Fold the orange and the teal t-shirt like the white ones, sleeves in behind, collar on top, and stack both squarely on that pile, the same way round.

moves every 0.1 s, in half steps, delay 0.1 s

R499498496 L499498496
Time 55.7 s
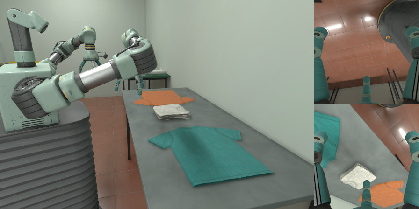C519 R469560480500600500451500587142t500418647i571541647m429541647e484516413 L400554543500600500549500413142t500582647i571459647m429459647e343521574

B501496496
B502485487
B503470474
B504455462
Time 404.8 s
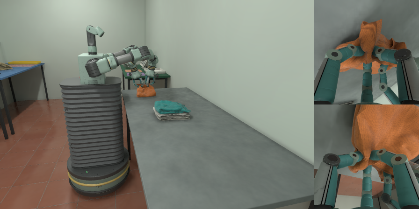C519 R483600673482598504404483477011t500487643i512506644m488508644e474524605 L465600668532593516522476594012t500515644i511495642m487495643e442525725

L497494497501500502500
hold
hold
hold
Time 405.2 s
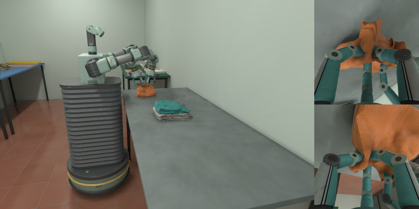C519 R483599673481598504404482476011t500487643i511506644m488508644e474524604 L465599668531594517523476594012t500515644i511495643m487495643e442524725

hold
R499486492502502499500 L499486492
R501474489503502501500 L500474487503502501500
R501464485503504501500 L501464483
R501462485 L501462483
R501464483503504501500 L501464483503502501500
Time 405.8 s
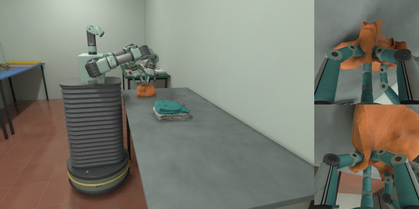C519 R483596672481598505404482477011t500487643i512506644m488508644e474522603 L465596667531594517523475594012t500515644i511495643m487495643e442522724

R501464485503502503500 L501464485
R501464485 L501464485503502503500
R503464484501502504500 L501464485
R503464484503504501500 L501464485503502503500
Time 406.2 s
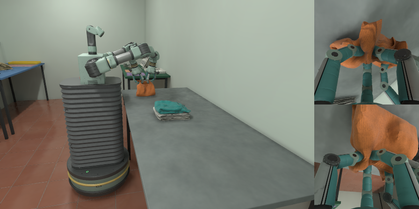C519 R484591669479598507404481479011t500487643i512506644m488508644e474519599 L466591665530594518524474594012t500515644i511495643m487495643e442518721

R503466482503504501500 L502466487
R503466482503504501500 L502466487
R503468482 L502468487501502502500
R503468482501502504500 L503468489503502501500
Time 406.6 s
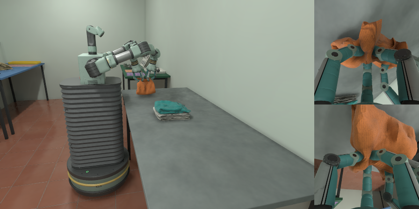C519 R484585667479597508404481480011t500487643i512506644m488508644e474516596 L466585663529594519526474593012t500515644i511495643m487495643e442514719

R503468482501504504500 L501468491503504503500
R503468482501510504500 L501468491503508501500
R503468482501516502500 L501468491501514502500
R502468480501520502500 L501468491501520502500
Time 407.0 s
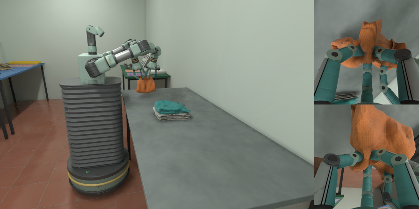C519 R485580665477597510404479483011t500487643i512506644m489508644e474513593 L467580661528594519528473592012t500515644i511495643m487495643e441511717

R504466480501522502500 L502466493501522502500
R503466478501522502500 L503466495501522502500
R503468478501522502500 L504466494501522502500
R503468478501522502500 L503468495501522502500
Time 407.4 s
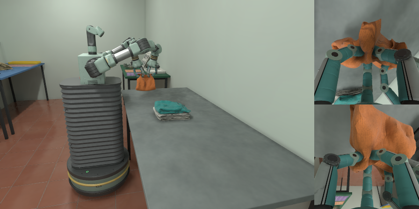C519 R486575662477597513403478494010t500487643i512505644m489509644e474510588 L468575660529594516539473588012t500515644i511495643m487495643e439508718

R503468478501522502500 L503468495500522500500
R503470478501522502500 L503470495500522500500
R503470478500522500500 L505470496500522500500
R503474478500522500500 L505474496501522502500
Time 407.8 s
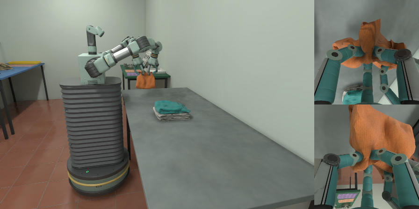C519 R487570658478596516403477507010t500487643i512505644m490509644e474507583 L468571659530595512550473583012t500515644i510494643m487496643e437505720

R503476478499522503500 L505476496501522502500t500481489
R503478478499522503500 L505478496499524503500
R503480478499524503500 L507480496501524502500
R502482479501526502500 L507482496501524502500
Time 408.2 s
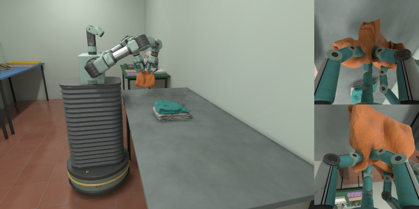C519 R488567655480596518405476519010t500487643i513504644m490509644e473505579 L470567659530595509560474575012t500515644i510494642m486496643e435504721

R502486479501526502500 L505486496501526502500
R502486479500528500500 L507486496500528500500
R502486479500528500500 L508486498500530500500
R500486479500530500500 L508486499500530500500
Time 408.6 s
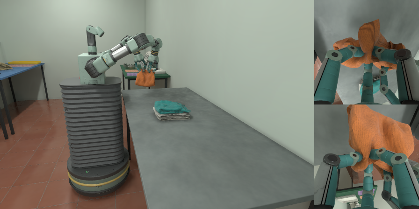C519 R489564652482596521409475533010t500487643i513504644m491509644e472503574 L471564658530595504571475565012t500515644i510494642m486496643e434504722

R501488477503530501500i474489482 L510488499500530500500
R499488477501530502500 L510488497500530500500
R501488477500530500500 L511490496500528500500m527511482
R500490479500528500500 L512490498501528502500
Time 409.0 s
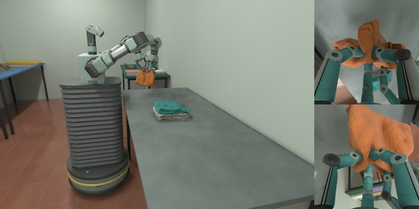C519 R489563648485596525416475548010t500487643i513504644m492510643e471502568 L473563658530595499581475552012t500515644i509494642m486496644e433505724

R500490479500528500500 L513490500501528502500
R500492479501528502500t500519489 L511492501502530499500
R498492482500530500500 L512492498502530499500
R499494484500530500500 L510494499500530500500
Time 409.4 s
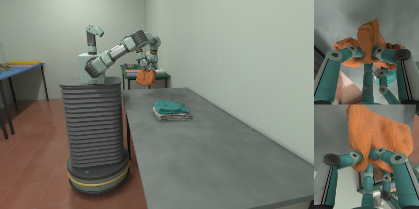C519 R490561645489596527425475561010t500487643i513503644m492510643e470500564 L476561657529596494589475538011t500515644i509493642m486496644e432506726

R497494484500530500500 L512494498500528500500
R498494486501528502500 L510494499500526500500e499504504
R498494486500524500500 L510496499500524500500
R498496488500524500500 L510494499500524500500
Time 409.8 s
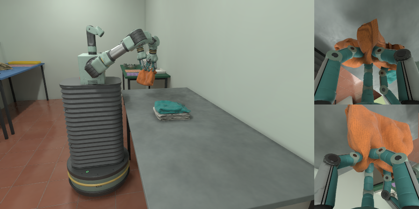C519 R490561643494596528437474573010t500487643i514503644m493510643e469498560 L478561657527596490594475523011t500515644i509493642m486496644e432507727

R498496488500522500500e491488492 L510496499500524500500
R498496488500522500500 L510496499500524500500
R498496488500522500500 L513496500500522500500
R496496489500522500500 L513496500500522500500
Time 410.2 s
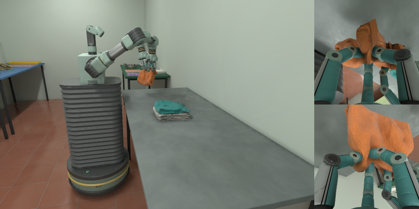C519 R490561641497596529447474581010t500487643i514503644m493510643e467496558 L480561657526596486597476509011t500515644i509493642m485497644e432507727

R496498489500524500500 L510496499500522500500
R497496490500524500500 L510498499499522498500
R497496490500524500500 L510498499499522498500t500481489
R496496493500522500500 L511498501500522500500
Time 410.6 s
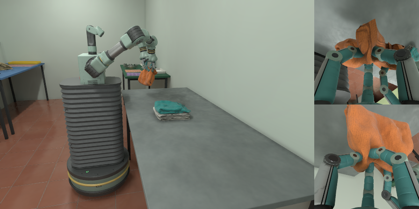C519 R490561639501596529458474587010t500488643i514502644m494510643e465494557 L482560656523596483597476497011t500514644i508493642m485497644e433509727

R496496493500522500500 L513496500500522500500m528511481
R496498493500522500500 L513496500502524499500i479515484
R496496493500522500500 L511496501502522499500
R496498495500516500500 L506498500500516500500
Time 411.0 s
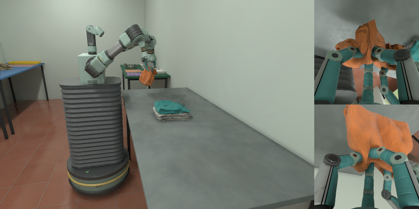C519 R490560638505596529470474592010t500488643i514502644m494511643e464492556 L484560656521596480596475484011t500514644i508493642m485497644e434510727

L502498499500508500500
hold
hold
hold
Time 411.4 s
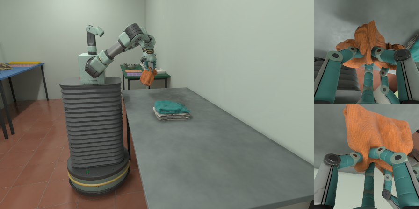C519 R490560638507596528476474594010t500488643i514502644m495511643e463491556 L485560656520596478594475477011t500514644i508493642m485497644e434510727

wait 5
B500498500
B500493500
B500484500
B499474500
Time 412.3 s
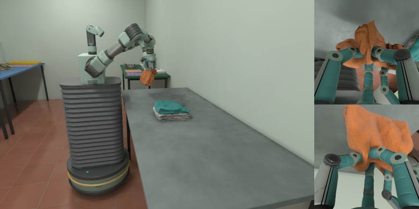C519 R490560638507596528476474594010t500488643i514502644m495511643e463491555 L485560656520596478594475477011t500514644i508493642m485497644e435510726

B499464500
B499455500
B499447500
B499440501
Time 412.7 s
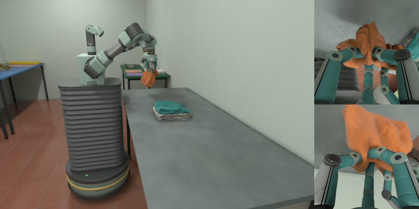C519 R493560625507596528476474594010t500488643i514502644m495511643e466492542 L488560643520596478594475477011t500514644i508493642m485497644e437510713

B498435501
B498430501
B498427500
B499425500
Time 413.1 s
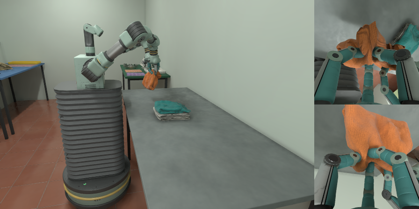C519 R498560601507596528476474594010t500488643i514502644m495511643e471491518 L493560619520596478594475478011t500514644i508493642m485497644e442510689

B498425500
B498425500
B498426500
B499430500
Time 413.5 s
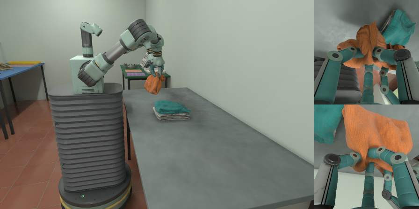C519 R504560571507596528476474594010t500488643i514502644m495511643e477491489 L499560589520596479594475478011t500514644i508493642m485497644e448510660

B499434501
B499440501
B499447501
B499455500
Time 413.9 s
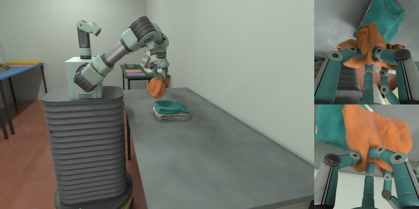C519 R509560545507596529476474593010t500488643i514502644m495511643e483491463 L505560563520596479594476478011t500514644i508493642m485497644e453510634

B499463500
B499472500
B499482500
B500492500
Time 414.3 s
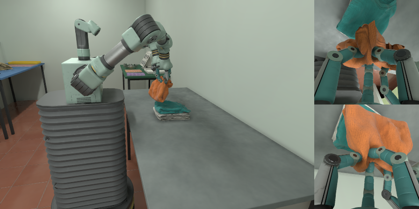C519 R512560530507596529476474593010t500488643i514502644m495511643e486491448 L508560548520596479594476478011t500514644i508493642m485497644e456510619

hold
hold
hold
hold
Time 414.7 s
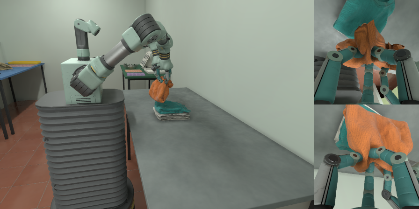C519 R513560529507596528476474594010t500488643i514502644m495511643e486491446 L508560547520596479594475478011t500514644i508493642m485497644e457510617

hold
hold
hold
hold
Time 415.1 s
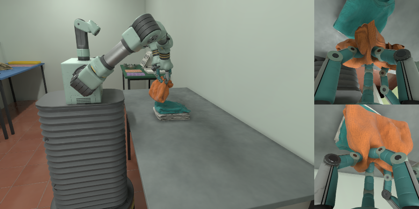C519 R513560528507596528476474593010t500488643i514502644m495511643e486491446 L508560546520596479594475478011t500514644i508493642m485497644e457510617

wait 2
L497498499
R497498499
R497500499500502500500 L498500501500502500500
R498504501 L501504502
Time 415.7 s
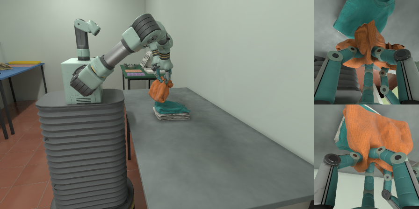C519 R513560528507596528476474593010t500488643i514502644m495511643e486491446 L508560546520596479594475478011t500514644i508493642m485497644e457510617

R501510502500504500500 L503510503500504500500
R501514502500504500500t500519489 L505512503500504500500
R503516501500506500500 L506516504500506500500
R503518501i472490481 L506518504
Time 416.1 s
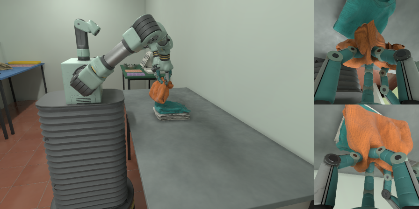C519 R513562529507596528478474594010t500488644i515502644m495511643e487492446 L509562547519596478594476476011t500514644i508493642m485497644e457511617

R503522503500506500500m519481483 L508522506500504500500
R503526503 L508526506500504500500
R506528504499504498500 L510528505500506500500
R505528503499504498500 L508528506
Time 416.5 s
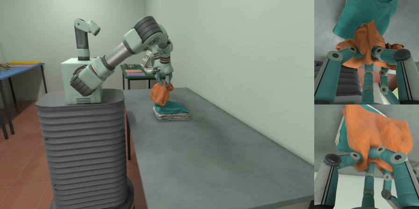C519 R514566529508596528481474595010t500488644i515502644m495511643e488493447 L510567547518596478593476473011t500514644i508493642m485497644e458514617

R503526503500506500500i471490481 L510526505499506498500
R503524503 L508524506
R503520503500506500500 L508520506501506497500
R503518503 L506518504502504499500
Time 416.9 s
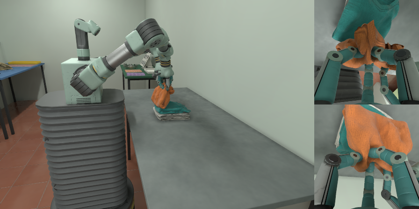C519 R515571530509596528483474595010t500488644i515502644m495511643e490495449 L512571548518596477592475471011t500514644i508493642m485497644e459517618

R501514502499504498500 L506514504500504500500
R500512500500504500500 L503510503500504500500
hold
L498500501
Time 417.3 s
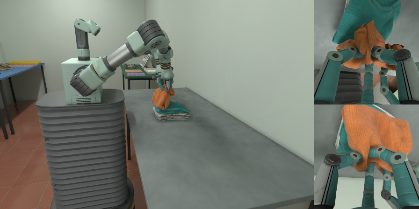C519 R516574531510596527485474596010t500488644i515502644m495511643e490496450 L513574549518596477592475468011t500514644i508493642m485497644e460519619

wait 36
L498496501
R499498504500502500500 L499498504
R499498509 L501498510500502500500
R500500513 L502500514
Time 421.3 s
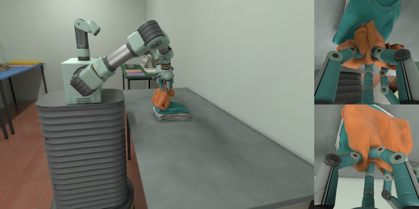C519 R516574531510596527486474596010t500488644i515502644m495511643e491496450 L513574549518596477591475468011t500514644i508493642m485497644e460520619

R502502512 L504502513
R504504507 L505506509
R509506503 L510508505
R513510500 L513510502
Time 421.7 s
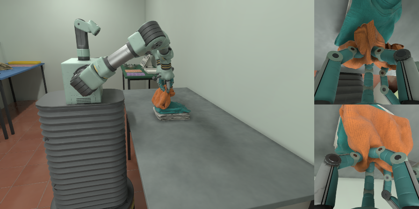C519 R517575533510596527487474596010t500488644i515502644m495511643e491497452 L514575551517596476591475467011t500514644i508493642m485497644e460520620

R515514500 L515512501
R517516501 L517516501501500502500
R517518501 L518518503
R517518501 L518518503
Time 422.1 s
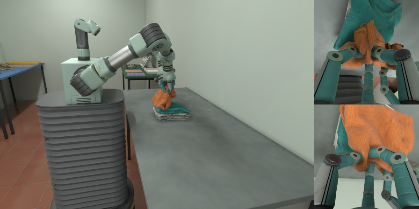C519 R519578533510596527487474596010t500488644i515502644m495511643e493499453 L517578552517596476591476467011t500514644i508493642m485497644e461522619

R517518501 L516518503
R516518499501500502500 L515518501
R516516499 L515516501500500500500
R516516499 L515516500
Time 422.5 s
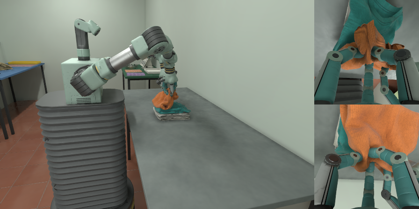C519 R523581534510596527487474596010t500488644i515502644m495511643e495502455 L520581552516596477591476467011t500514644i508493642m485497644e462524618

R515516500 L515516501
R515516500 L515518500
R515518500 L515518501500500500500
R514518498500498500500 L513516500
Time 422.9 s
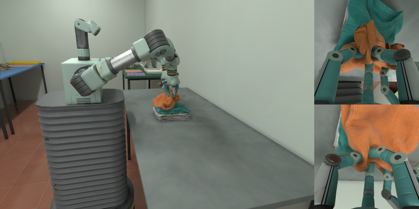C519 R526584534509596527487474596010t500488644i515502644m495511643e496505455 L523584552516596476591477467011t500514644i508493642m485497644e464526617

R512518498 L513516500501500502500
R512516498501498502500 L511516501
R510516499 L511516501
R510516499499500503500 L511516501
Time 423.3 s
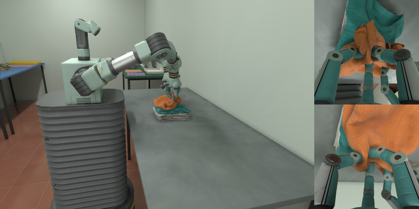C519 R528588534508596527486474596010t500488644i515502644m495511643e498507456 L525588552515596476592477467011t500514644i508493642m485497644e466528615

R508514499 L511514501498500501500
R508514499499498503500 L508514499
R508514498 L508514499499500503500
R508514498 L508514499
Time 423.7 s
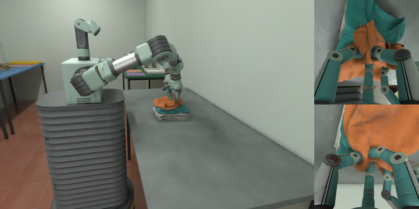C519 R530591534507596527486474596010t500488644i515502644m495511643e499510457 L527591552514596476592478467011t500514644i508493642m485497644e467530614

R508514498 L508514499501498502500
R508514498501498502500 L506514498501498502500
R506514498 L504514499
hold
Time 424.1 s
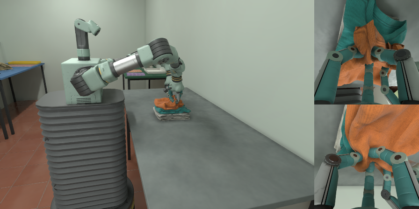C519 R532593534506596527486474596010t500488644i515502644m495511643e500513457 L529593552513596476592479467011t500514644i508493642m485497644e468532613

L500504500
hold
R497498499
hold
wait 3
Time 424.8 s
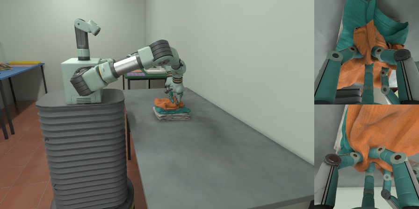C519 R532595534505596527485474595010t500488644i515502644m495511643e501514458 L529595552513596476592480468011t500514644i508493642m485497644e468533613

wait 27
Rt500519489
hold
hold
Rm519481482
hold
hold
hold
hold
hold
hold
hold
hold
hold
hold
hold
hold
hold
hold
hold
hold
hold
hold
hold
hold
R497502499 L498502501
R497506499499500503500 L500506500501500502500
R499510498 L500510500
R499512498 L499512498499500503500
R499512496 L497512499
